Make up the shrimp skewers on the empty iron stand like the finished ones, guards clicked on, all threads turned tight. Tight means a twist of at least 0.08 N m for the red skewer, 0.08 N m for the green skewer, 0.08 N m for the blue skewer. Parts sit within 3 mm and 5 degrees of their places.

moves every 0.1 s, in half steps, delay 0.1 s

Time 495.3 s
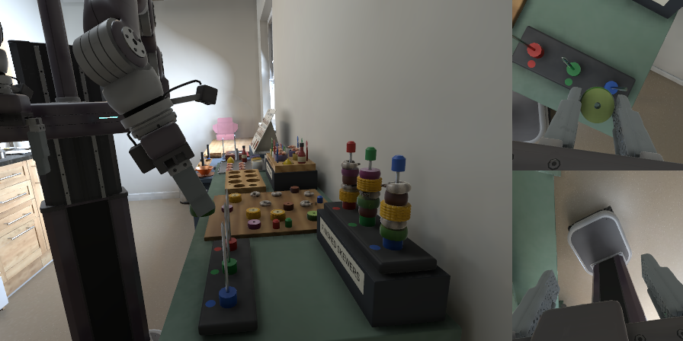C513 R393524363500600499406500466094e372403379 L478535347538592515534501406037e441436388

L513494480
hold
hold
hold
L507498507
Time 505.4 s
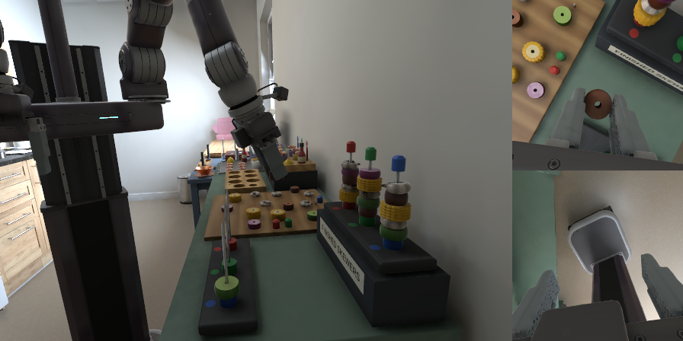C513 R393524363500600499406500466094e372403379 L504533386538591515538500407029e458424408

L420484425499504502500
L419492422499504502500
L423502427499504502500
L429508433
L442508449500502500500
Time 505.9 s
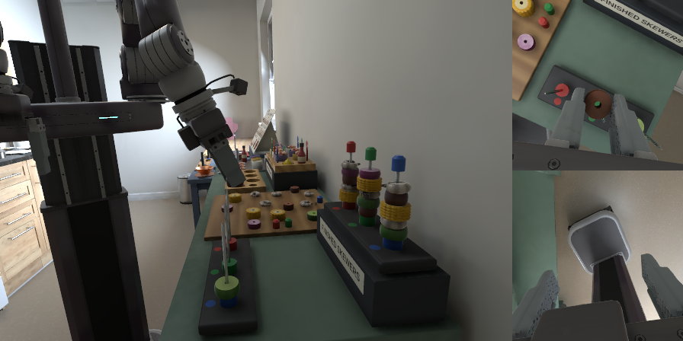C513 R393524363500600499406500466094e372403379 L484532367538591514535500406029e445425398

L460508465500502500500
L480504483
hold
L499500502
hold
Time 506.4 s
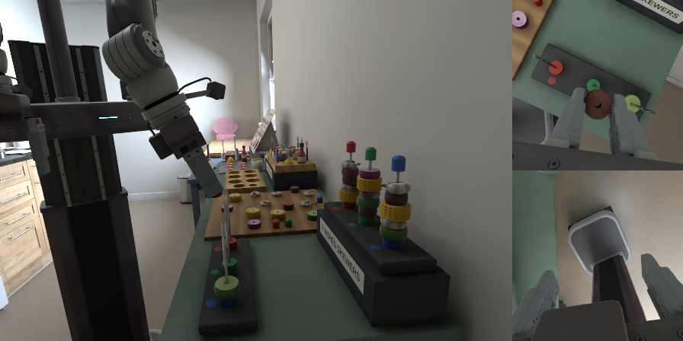C513 R393524363500600500406500466094e372403379 L479533362538591514534500406029e442428395

hold
hold
hold
L501498503
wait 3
L506498506
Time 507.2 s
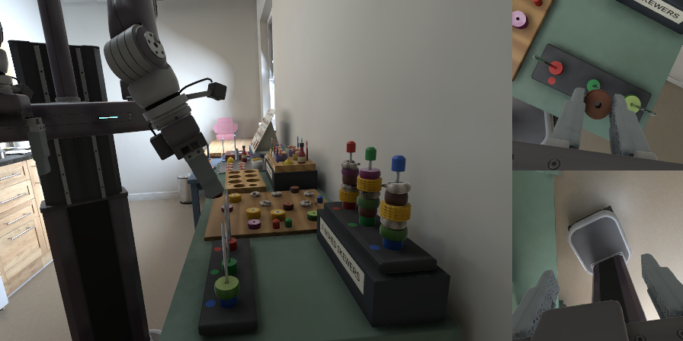C513 R393524363500600500406500466094e372403379 L479534362538591514534500406029e442428395

L514500511
L519500512
L515502510
L510506506
L504510505
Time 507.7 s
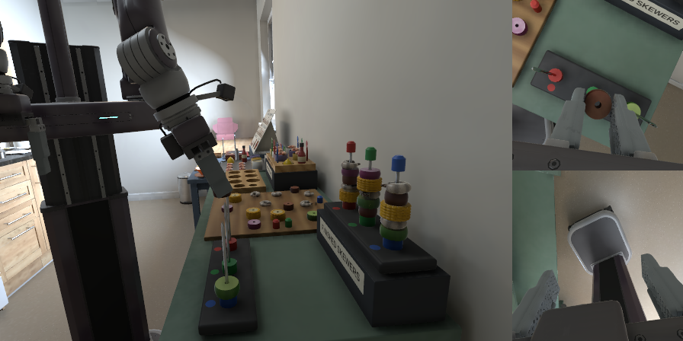C513 R393524363500600500406500466094e372403379 L483535364538591514534500406029e444428396

L501512503
L499514502
L499518502
L499528502
L498548503
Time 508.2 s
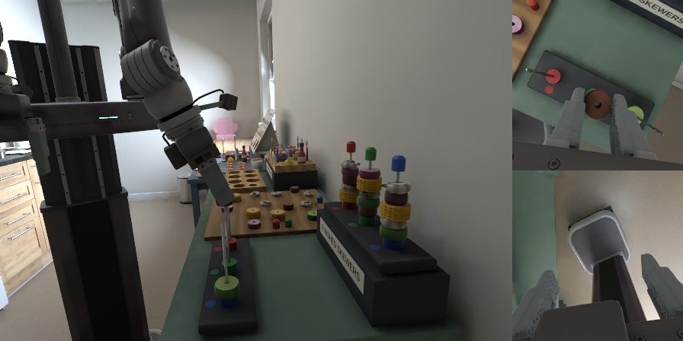C513 R393524363500600500406500466094e372403379 L484539364538591514534500406029e445431395

L498566503
L499576502
L497578501
Re500500500 L496578502e510562478
L497570501
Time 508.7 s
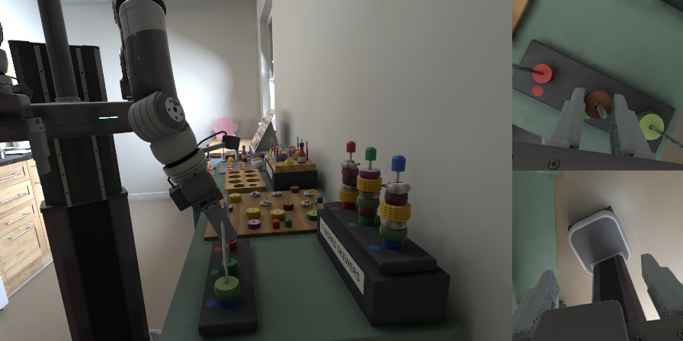C513 R393524363500600500406500466094e372403379 L483557364538591514534500406029e447444390

L498550503
L499526502
L499508502
hold
hold
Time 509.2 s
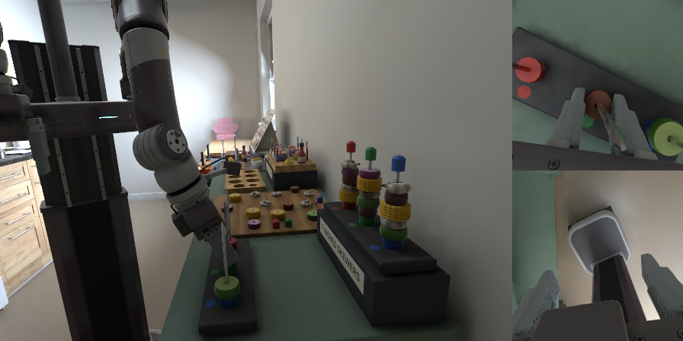C513 R393524363500600500406500466094e372403379 L483567364538591514534500406029e448454387

L499498502499500502513
hold
hold
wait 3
L486486500
L468474501
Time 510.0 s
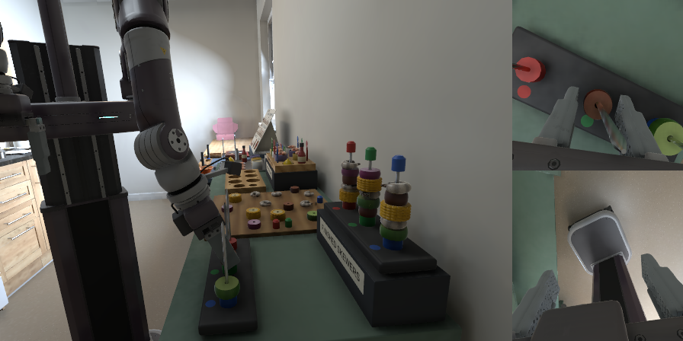C513 R393524363500600500406500466094e372403379 L483567364538592513534500406042e448454387

L445464515501502498500
L430462539501504498513
L428472565500506500500
L440488587
L466500606502506501500
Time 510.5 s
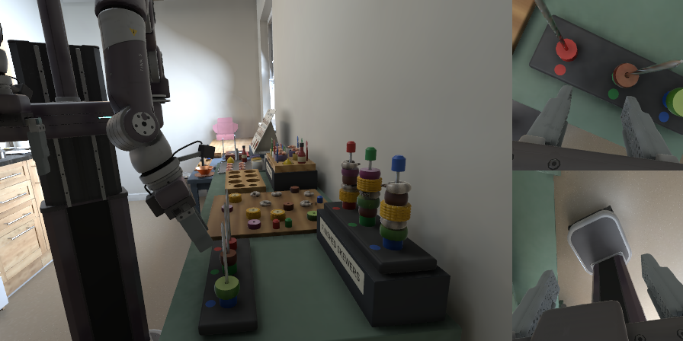C513 R393524363500600500406500466094e372403379 L470559370539591512531499405055e440443389

L492506613502506501500
L518508613501506503500
L535508608501506503500
L548508604502506501500
L555506597500506500500
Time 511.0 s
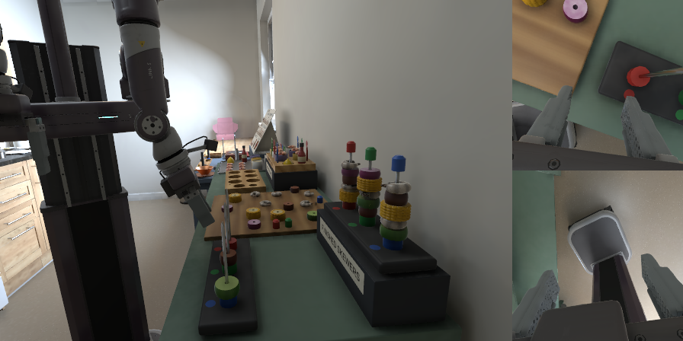C513 R393524363500600500406500466094e372403379 L471561400539592509525499403055e445440407

L561506594500506500500
L566506590501504498500
L566506587501504498500
L561504579501504498500
L548502562501504498500
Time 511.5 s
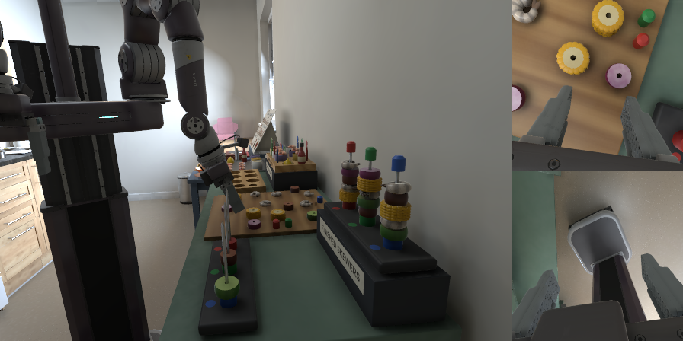C513 R393524363500600500406500466094e372403379 L487563421539592508521499402055e456442424

L535500541
L518500523501502498500
hold
hold
hold
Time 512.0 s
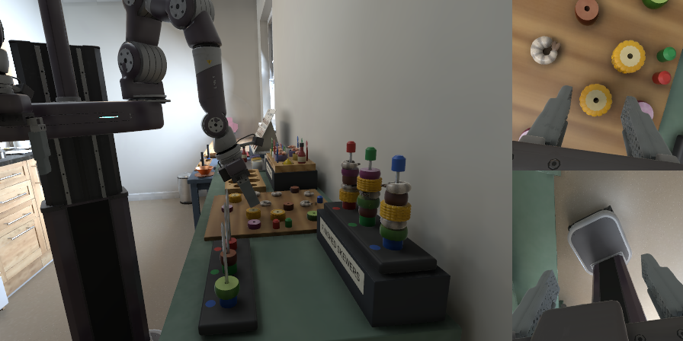C513 R393524363500600500406500466094e372403379 L495564431539592507518500402055e461443433

hold
hold
L500514500
L502530501500498500500
L502538501
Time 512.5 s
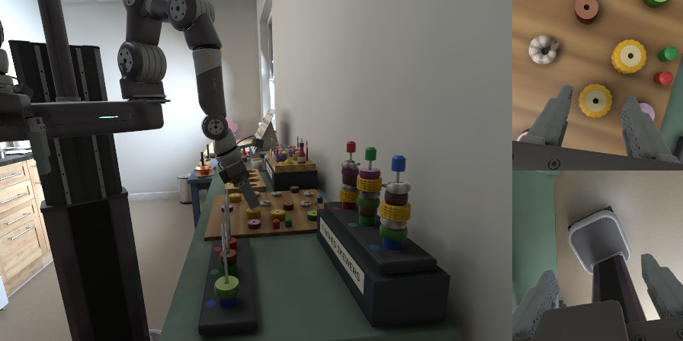C513 R393524363500600499406500466094e372403379 L495566431540592507518500402055e462444433

L499536502
L497526501
L497516501
hold
hold
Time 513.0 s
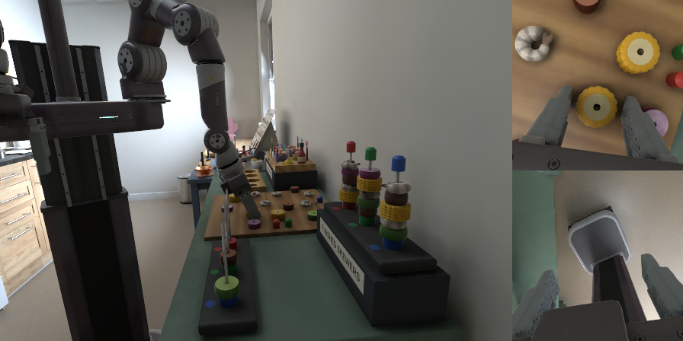C513 R393524363500600500406500466094e372403379 L496573431539592508519500402055e464452432

hold
L497498501501500498481
hold
L497498501500500500500
hold
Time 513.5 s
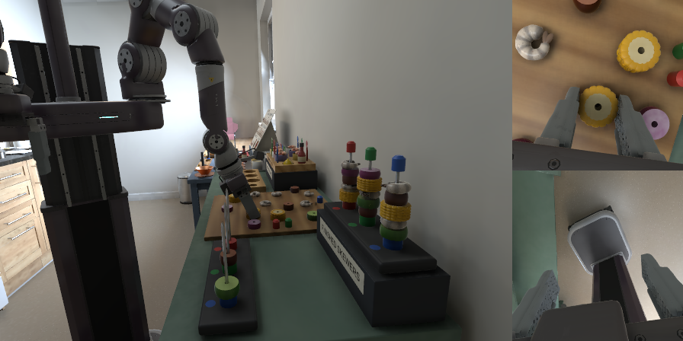C513 R393524363500600500406500466094e372403379 L495573431540591508519500402040e463452432

L499498502
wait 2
L497480501
L498458499
L498430496
L495410492
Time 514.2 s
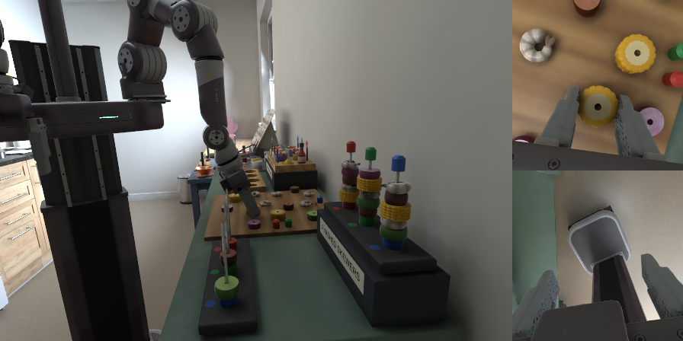C513 R393524363500600500406500466094e372403379 L496569431540591508519500402041e463448432

L490398479500498500500
L487396465500494500500
L479406447500494500500
L475420432500494500500
L470438417502492501500
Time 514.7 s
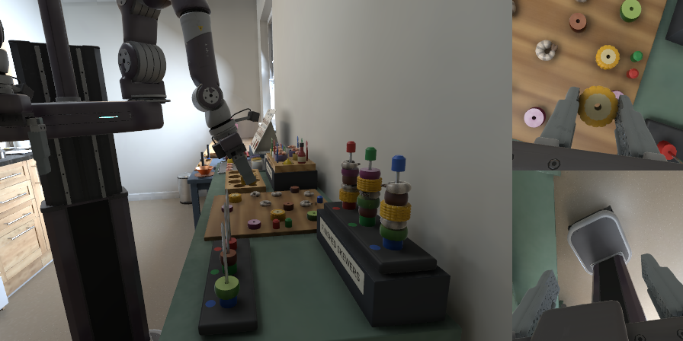C513 R393524363500600499406500466094e372403379 L492543422540591508522499402041e454422427

L466454405502490501500
L463474398500492500500
L462486395500492500500
L460494399500492500500
L463498405497492501500
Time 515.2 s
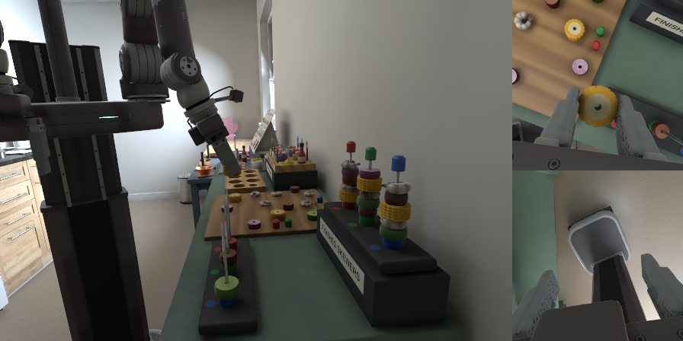C513 R393524363500600499406500466094e372403379 L483534397539591513530500405041e447417408

L471500427497494501500
L480500449
L488498474500498500500
hold
hold
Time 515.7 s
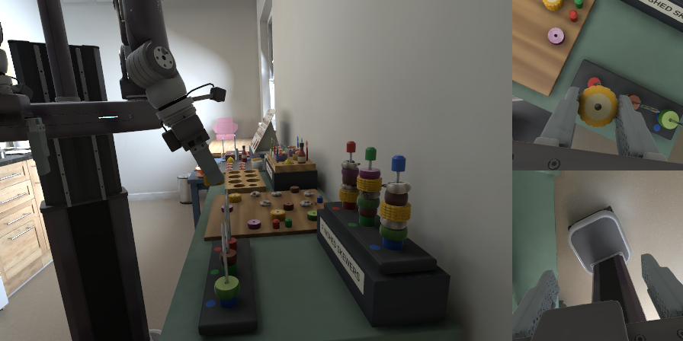C513 R393524363500600500406500466094e372403379 L477534383538591514533500406041e443419402

L499500502
L501500503
L510500506
L520500510
L525500513
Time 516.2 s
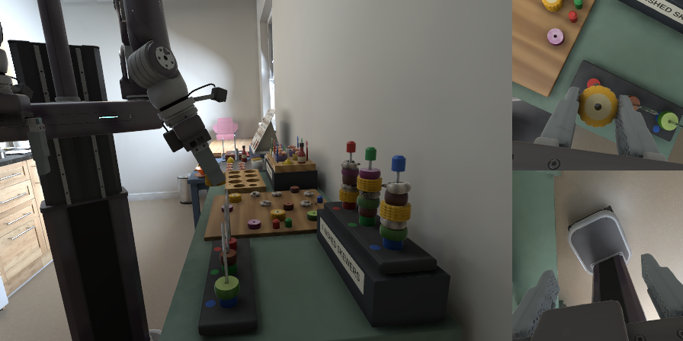C513 R393524363500600500406500466094e372403379 L478534383538591514534500406041e443419402

L523502512
L515504510
L506508506
L501510503
L499514502
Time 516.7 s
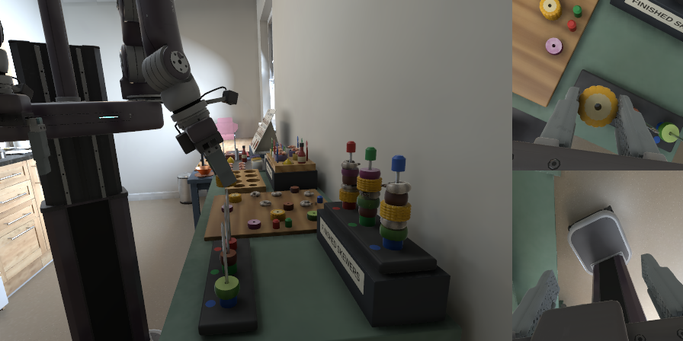C513 R393524363500600500406500466094e372403379 L483536385538591514534500406041e447420403

L499520502
L499528502
L499548502
L497566501
L497576501
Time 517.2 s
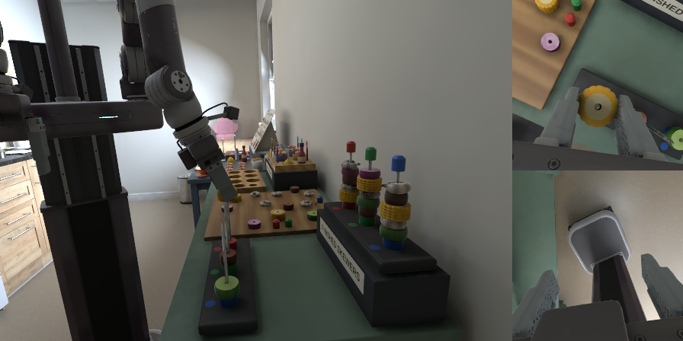C513 R393524363500600499406500466094e372403379 L483547385538591514534501406041e449430399

L497576501497500501500
L496576502
L496570502
L496550502
L499526502
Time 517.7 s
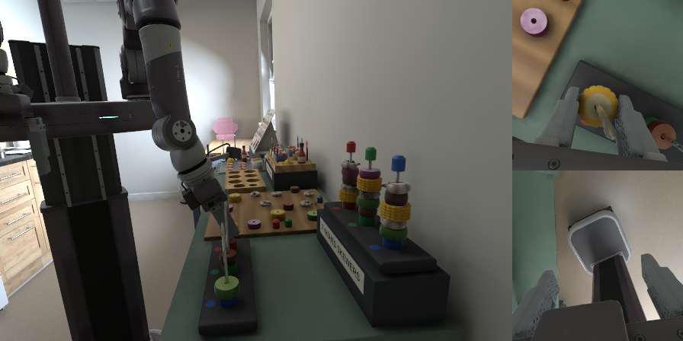C513 R393524363500600500406500466094e372403379 L483565385538591514534500406041e451445395

L499508502
hold
hold
L499500502500500500511
hold
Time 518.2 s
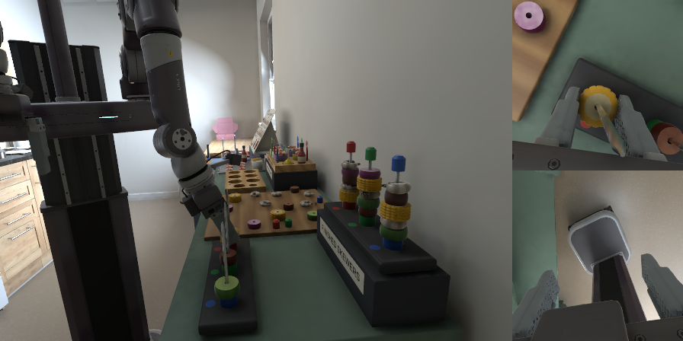C513 R393524363500600500406500466094e372403379 L483567385538591513534500406044e451448395

hold
hold
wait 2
L499480502
L502458501
L510432506500498500500
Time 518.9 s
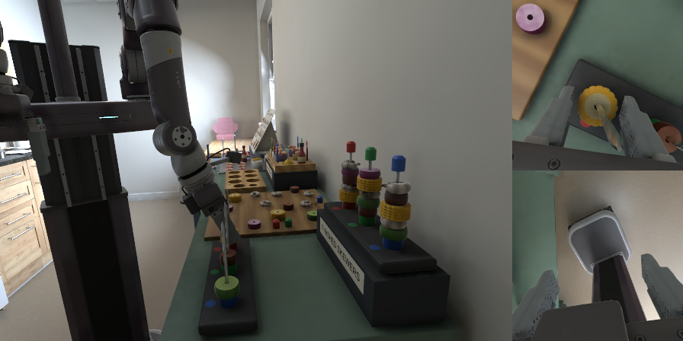C513 R393524363500600500406500466094e372403379 L483563385538591513534499406051e451444395

L523420512500496500500
L550428525500494500500
L576450537502492501500
L590476548502490501500
L593496559500490500500
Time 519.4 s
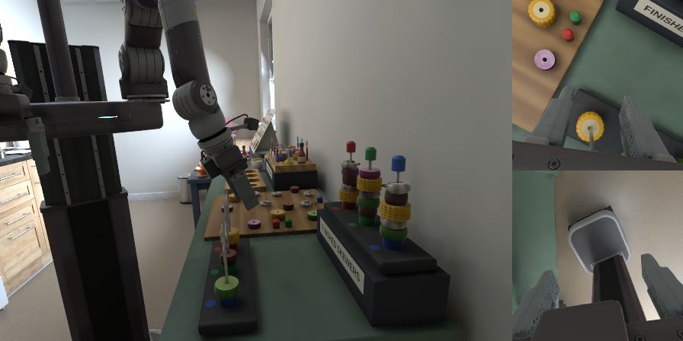C513 R393524363501600500406500466094e372403379 L498548392537592516539500408051e460432404

L585508571501490498500
L572514581501488498500
L561520591501488498500
L551526594501490498500
L547528597499490497500
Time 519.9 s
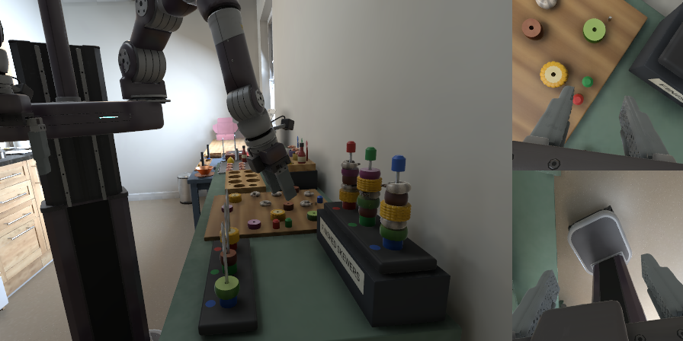C513 R393524363500600500406500466094e372403379 L517553413535592519548500412051e475436417

L546528598498490499500
L546528598500490500500
L545526597501490498500
L542526593501492498500
L541524585501492498500
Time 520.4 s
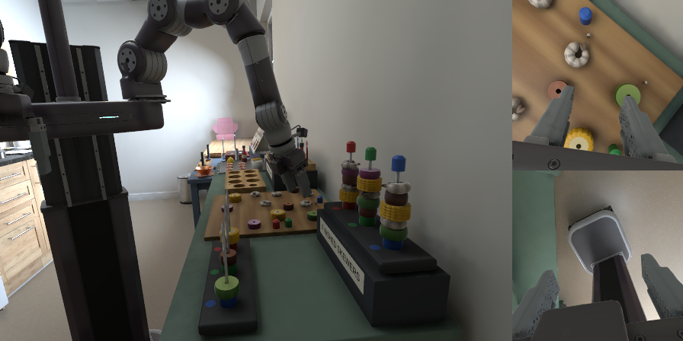C513 R393524363500600500406500466094e372403379 L530560438533592522555500416051e485444434

L531520567501492498500
L522512547
L508504524
L500500507
hold
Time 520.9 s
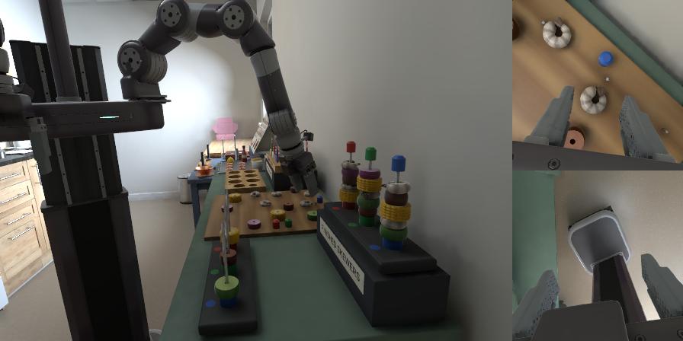C513 R393524363500600499406500466094e372403379 L535564449533592523558500418051e489448441

L497498501
L497500501500498500500
L499514502
L497528501
L497534501
